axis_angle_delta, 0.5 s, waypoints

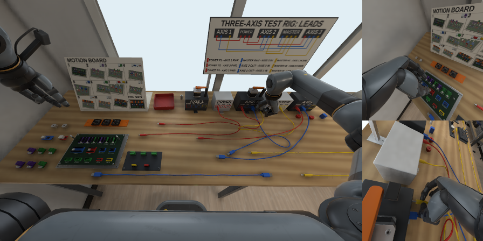R 609 -453 35, 20 32 -93, -35 -86 -37, 0, tips 16 36 107, 25 55 109, 6 45 63, -14 43 56. L 422 401 284, -1 -25 -97, -41 -88 23, 20, tips 16 -28 124, 25 -65 124, 6 -65 124, -13 -41 66. Base. Camera 126 1 558, 62 0 -78, 1 -100 0

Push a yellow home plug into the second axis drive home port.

right position: 1.2 -0.1 -0.1; rotation: -0.59 -0.79 -0.15 0.3; gripper: 0.1; thumb: 0.2 0.5 -0.2; index: 0.0 -0.5 -0.3; middle: 0.0 0.0 0.1; ring: 0.0 0.0 0.0
left position: 0.0 -0.1 0.0; rotation: 0.70 0.70 -0.12 0.1; gripper: 2.0; thumb: 0.0 0.0 0.0; index: 0.0 -0.1 0.0; middle: 0.0 -0.1 0.0; ring: 0.0 0.0 0.0
base: 0.0 0.0 0.0
